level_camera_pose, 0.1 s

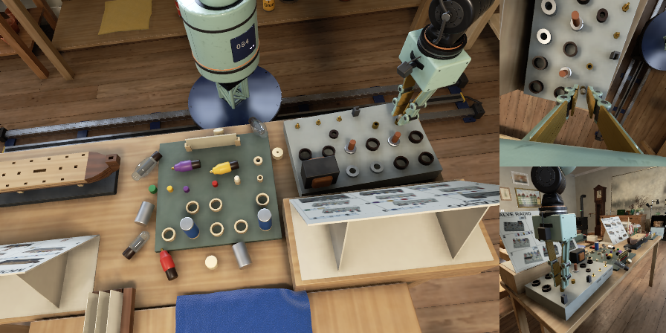R 365 775 564, 0 100 0, -28 0 96, 23. Base. Camera 880, -7 88 47, 100 8 0
R591694391500600500472500596023 B500500500

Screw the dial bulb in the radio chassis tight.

R591694391500600500442500581023
